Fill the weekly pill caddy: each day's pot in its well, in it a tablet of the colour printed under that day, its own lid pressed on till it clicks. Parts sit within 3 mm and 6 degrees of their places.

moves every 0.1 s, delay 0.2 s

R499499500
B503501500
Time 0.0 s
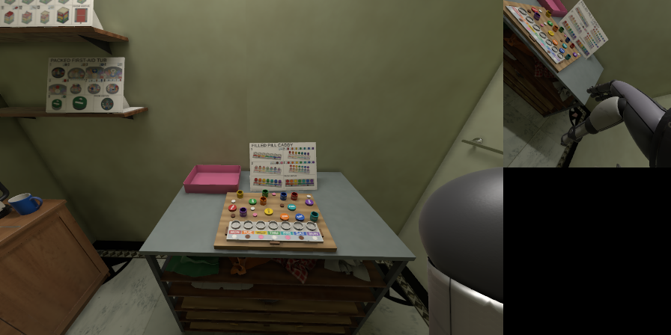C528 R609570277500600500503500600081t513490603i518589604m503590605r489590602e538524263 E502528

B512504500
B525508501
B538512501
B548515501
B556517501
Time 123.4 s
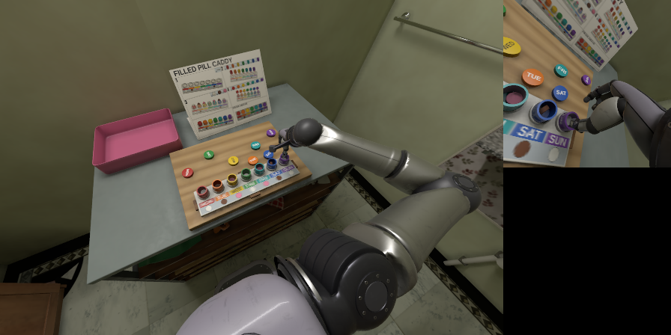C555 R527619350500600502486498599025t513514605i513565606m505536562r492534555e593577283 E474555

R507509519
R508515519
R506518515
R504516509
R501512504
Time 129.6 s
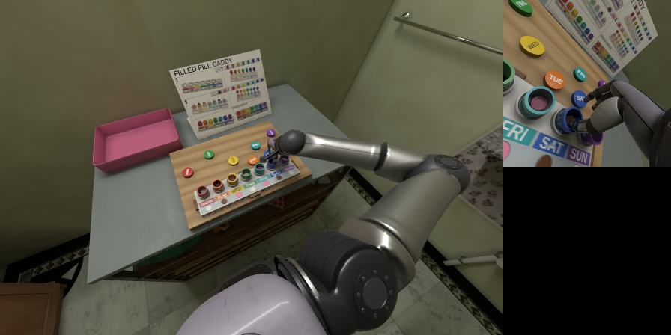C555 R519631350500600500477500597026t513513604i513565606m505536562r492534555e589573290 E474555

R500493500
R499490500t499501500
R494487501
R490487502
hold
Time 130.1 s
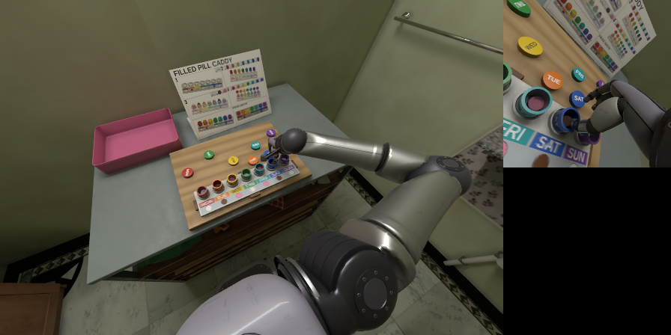C555 R519628350500600500477500597024t512514604i513565606m505536562r492534555e589573290 E474555

R494494502
hold
hold
R499499499
hold
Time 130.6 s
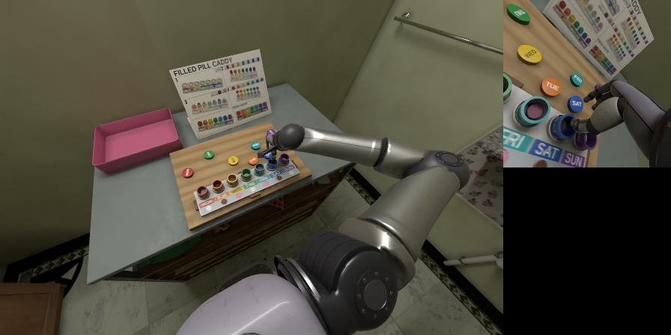C555 R517626351500600500477500597024t512514604i513565606m505536562r492534555e588571292 E474555

R499501499
R499507500
R498513500
R498518500
R499518499
R499515499
R500510499
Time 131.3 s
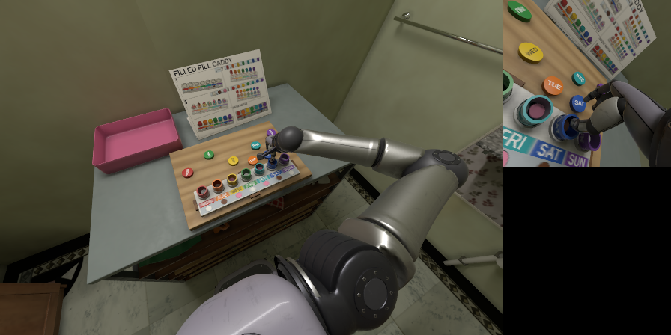C555 R517631351500600500477500597024t512514604i513565606m505536562r492534555e587571293 E474555

R500506499
R501502500
R502500500
R503500500t501500501
hold
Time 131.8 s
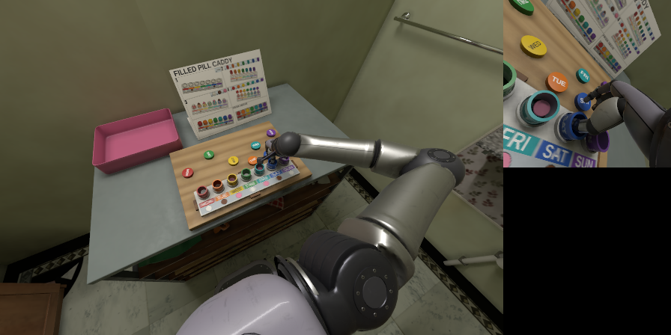C555 R517633351500600500477500597024t512514604i513565606m505536562r492534555e587572293 E474555

hold
R500498499
R499494499t499499500
R499487499
R499479500
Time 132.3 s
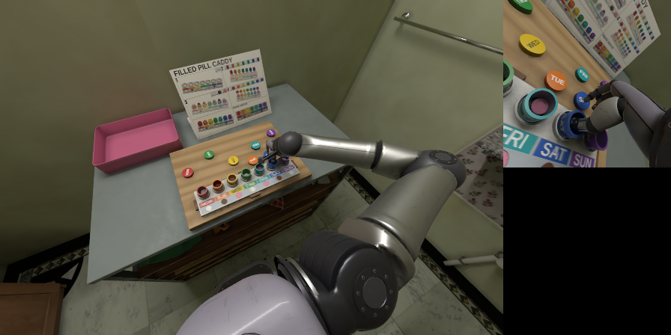C555 R518633351500600500477500597024t513514605i513565606m505536562r492534555e588572292 E474555

R503475501
R506475503
R506482502
R503489501
hold
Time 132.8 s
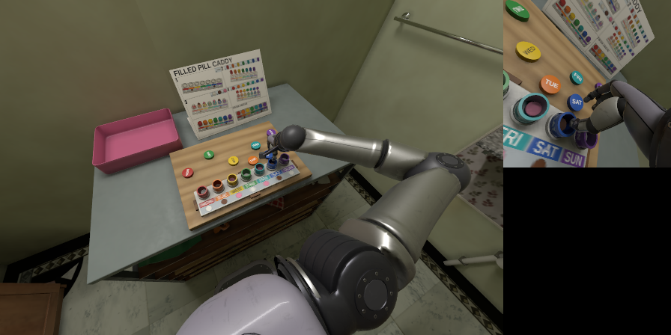C555 R519625351500600500477500597025t513513605i513565606m505536562r492534555e589572290 E474555

R499498500
hold
hold
R495497498500499500500
R489494495500498500500
R476494489500495500500
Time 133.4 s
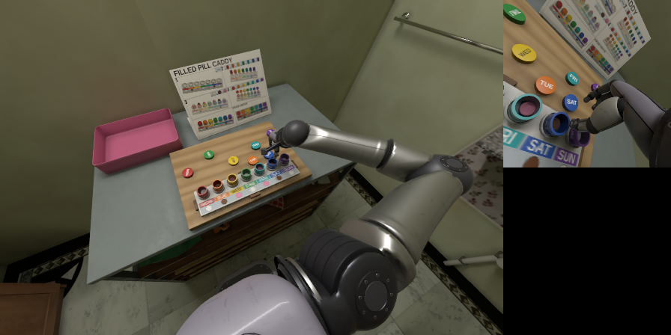C555 R519624352500600500477500597025t513513605i513565606m505536562r492534555e590572290 E474555

R464497484500493500500e486490518
R459502482500492500500
R462507483499493500500
R473510488
R485511492
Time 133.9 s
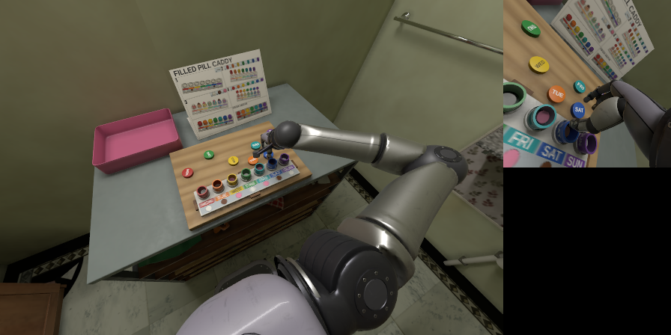C555 R509623347500600500470500595025t513513605i513565606m505536562r492534555e585568296 E474555

R494508496500499500500
hold
hold
hold
R499506500
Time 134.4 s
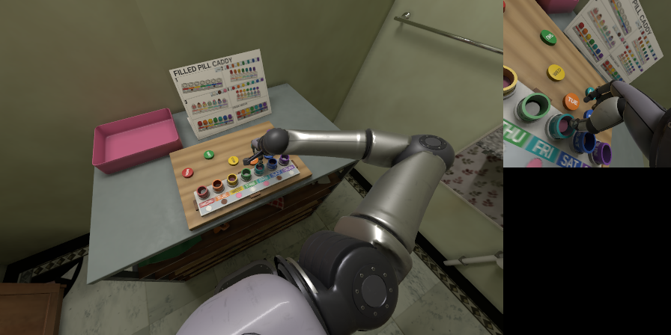C555 R504626345500600500467500595025t513513605i513565606m505536562r492534555e582567298 E474555

R499513500
R499518500
R499518500
R499515499
R499510499
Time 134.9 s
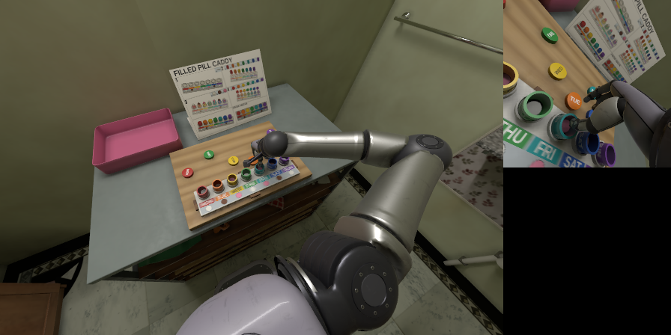C555 R504630345500600500467500595025t513513605i513565606m505536562r492534555e581568299 E474555

R499506498
R498502498
R498501496
R498501496
hold
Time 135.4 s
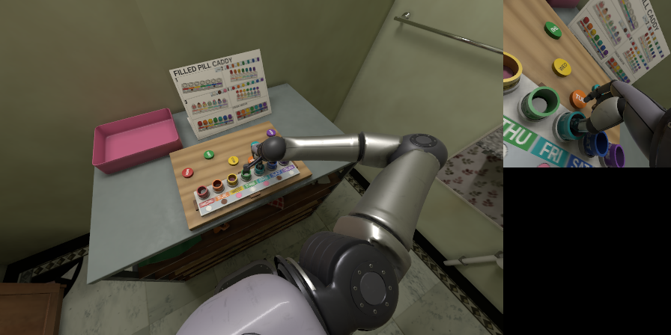C555 R504633345500600500467500595025t512514605i513565606m505536562r492534555e581568300 E474555

R499500498t501500499
R499497498
R499494499
R499486499
R500479500
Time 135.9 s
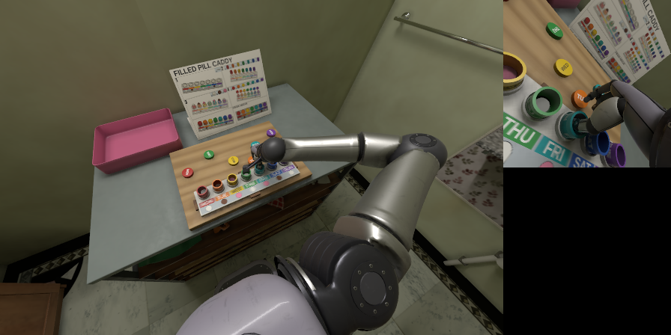C555 R504633344500600500467501595024t513514604i513565606m505536562r492534555e581568300 E474555

R503475501
R505475502t500500501
R505482502
hold
R501495501
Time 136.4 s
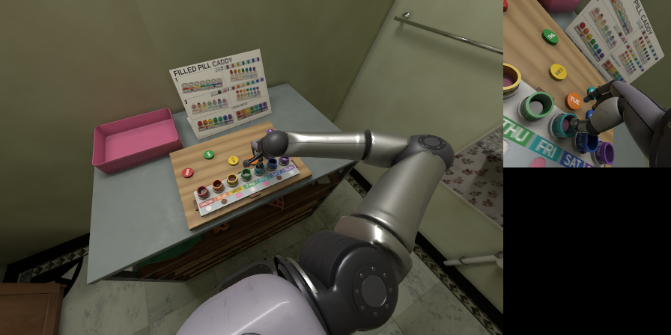C555 R505625344500600500467500595024t513514604i513565606m505536562r492534555e583567297 E474555

R500498500
hold
hold
R497495498500499500500
R493491496
R482488492500496500500
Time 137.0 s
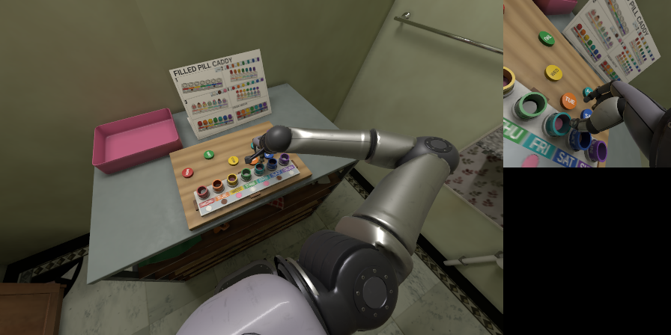C555 R505624345500600500467500595024t513514605i513565606m505536562r492534555e583567297 E474555

R471489487500494500500
R457492481500491500500
R449497476500489500500e466484526
R445502474500488500500
R448506475500488500500
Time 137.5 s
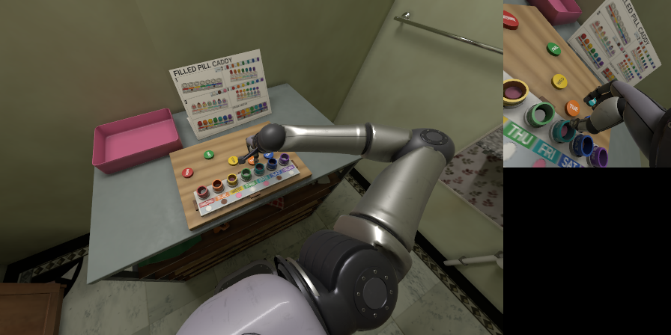C555 R496620341500600500461500592024t513514605i513565606m505536562r492534555e576562303 E474555

R456511479500490501500
R467514484500492501500
R479514489
R490512494
hold
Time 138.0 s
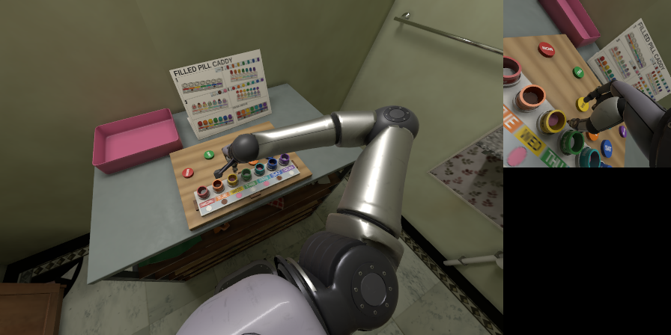C555 R479624333500600500449500586024t513514605i513565606m505536562r492534555e564559311 E474555

R499504499
hold
hold
hold
R499506500
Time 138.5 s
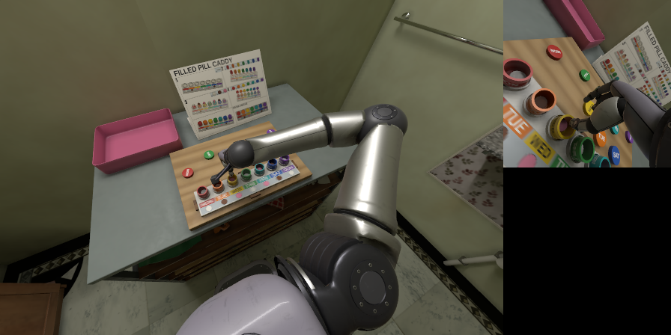C555 R477626332500600500448500585024t513514605i513565606m505536562r492534555e562560312 E474555

R499513500
R499518500
R499518500
R499514500
R499510499
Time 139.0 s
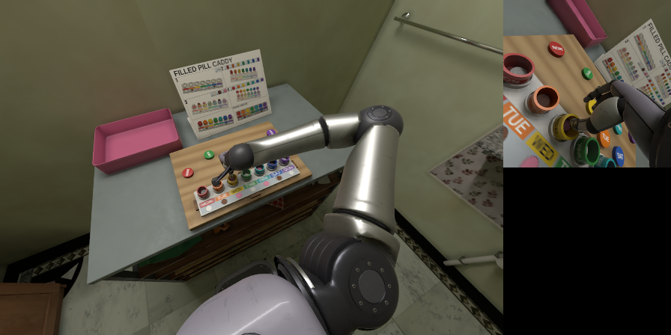C555 R477631332500600500448500585024t513514605i513565606m505536562r492534555e561561312 E474555

R500505498
R501502497
R501501497
R502500497
hold
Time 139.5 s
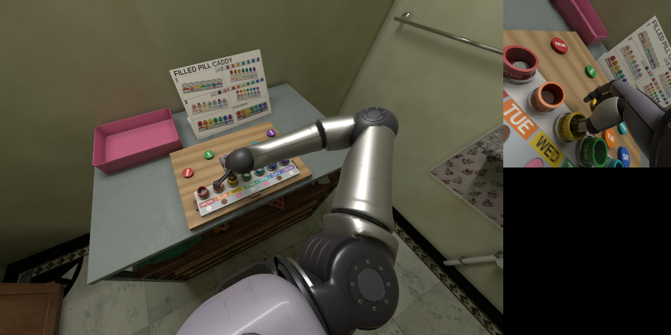C555 R477633332500600500448500585024t513514605i513565606m505536562r492534555e561562313 E474555

hold
R500497499t499500499
R499493499
R499486499
R499480499e506494496
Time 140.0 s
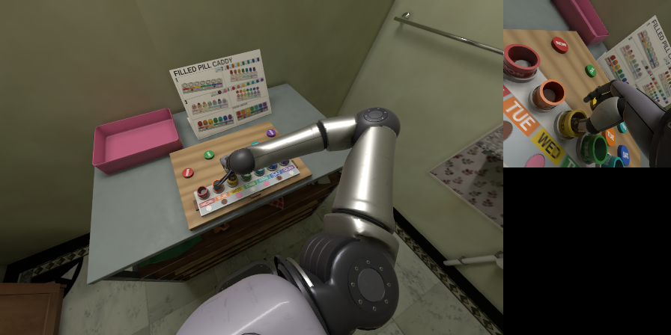C555 R478633331500600500448500585024t512514604i513565606m505536562r492534555e562562312 E474555

R503475501e508495494
R506475502
R506481502
hold
hold
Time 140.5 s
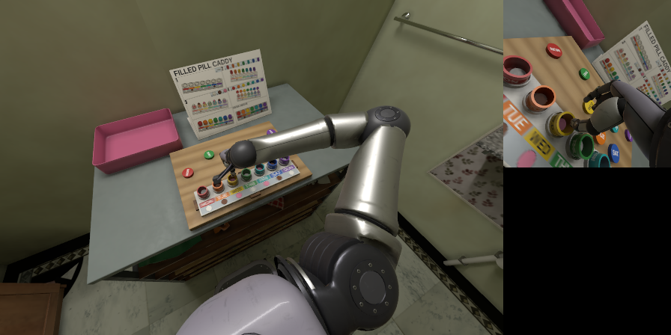C555 R479624332500600500448500585024t512514604i513565606m505536562r492534555e565560310 E474555

R499498500
hold
hold
R497495498
R493491496500499499500
R482488491500497499500
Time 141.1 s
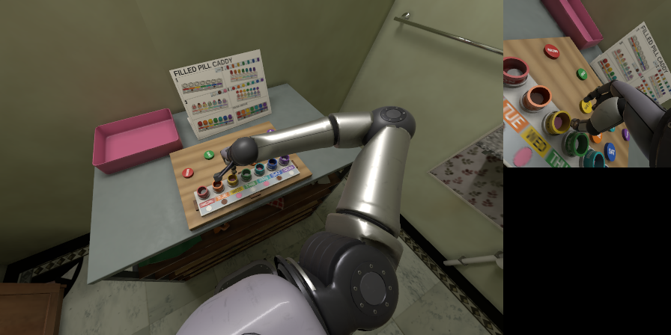C555 R479624332500600500448500585024t512514604i513565606m505536562r492534555e565560310 E474555

R470489486501494499500
R457493479500492500500
R449497475500490500500
R446502474500489500500e449494514
R448506474500489500500e450499512
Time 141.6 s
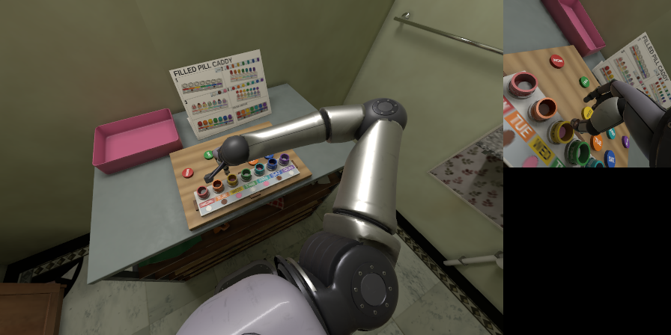C555 R470620328500600500443500582024t512514604i513565606m505536562r492534555e555555314 E474555

R456510478500491501500
R467513483500493501500
R479514489
R490512494
R496508497
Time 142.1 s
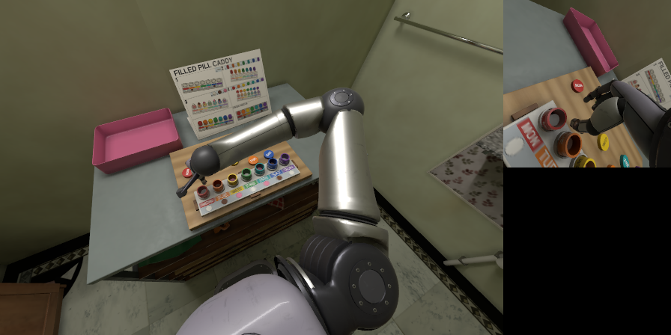C555 R453623320500600500433500574024t512514604i513565606m505536562r492534555e539555317 E474555

hold
hold
hold
hold
R500506499
